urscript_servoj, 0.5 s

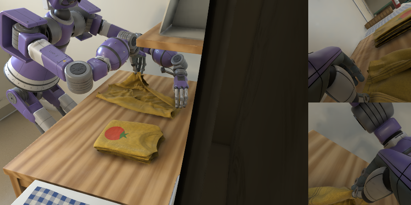R joints 104 16 -71 107 78 -67 -4, 414 135 106, 0 6 -100, 1 100 6, 0, tips 16 41 125, 22 49 125, 8 50 125, -13 47 122. L joints 98 28 -69 59 118 -44 -63, 670 36 26, 16 -37 -91, -37 84 -41, 25, tips 16 -27 124, 21 -66 125, 4 -66 125, -13 -67 121. Torso joints 324. Base. Camera 940 -932 592, -32 81 -49, 92 39 3
servoj([1.8115, 0.2876, -1.2434, 1.8692, 1.3592, -1.1694, -0.0727]) # right
rq_move(255) # right
set_thumb([0.016, 0.041, 0.125]) # right
set_index([0.022, 0.049, 0.125]) # right
set_middle([0.008, 0.050, 0.125]) # right
set_ring([-0.013, 0.047, 0.122]) # right
servoj([1.7120, 0.4839, -1.2105, 1.0293, 2.0671, -0.7635, -1.1032]) # left
rq_move(189) # left
set_thumb([0.016, -0.027, 0.124]) # left
set_index([0.021, -0.066, 0.125]) # left
set_middle([0.004, -0.066, 0.125]) # left
set_ring([-0.013, -0.067, 0.121]) # left
set_torso([0.324])
set_base([0.000, 0.000, 0.0000])

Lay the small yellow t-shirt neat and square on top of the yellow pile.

servoj([1.8278, 0.3167, -1.2265, 1.9495, 1.3241, -1.1942, 0.0575]) # right
set_thumb([0.021, 0.079, 0.104]) # right
set_index([0.018, 0.027, 0.114]) # right
set_middle([0.005, 0.038, 0.119]) # right
set_ring([-0.013, 0.048, 0.122]) # right
servoj([1.7167, 0.4520, -1.1946, 0.9660, 2.0755, -0.7875, -1.1367]) # left
rq_move(185) # left
set_thumb([0.015, -0.024, 0.125]) # left
set_index([0.021, -0.067, 0.125]) # left
set_base([0.000, 0.000, -0.0001])
